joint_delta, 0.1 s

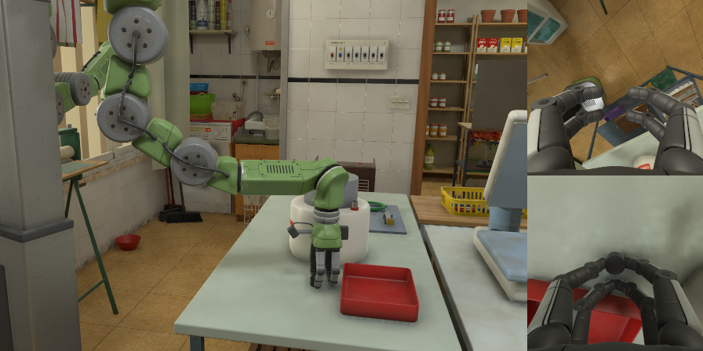R joints 51 -13 56 45 34 -108 -52, 338 -514 14, 0 0 -100, 81 59 0, 19, tips 19 -17 145, 18 18 146, -18 4 145, -18 -4 145. L joints 23 9 83 25 108 161 -113, 525 387 304, 0 0 -100, 95 -31 0, 30, tips 18 23 131, 18 -23 131, -18 -23 131, -18 23 131. Torso joints 785. Base. Camera -651 -947 503, 83 51 -21, 52 -85 1

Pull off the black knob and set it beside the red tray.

R500500501500500500500485t500521490i500468484m500471481r500529481 L500500500500500500500499t500500500i500500500m500500500r500500500 B500500500
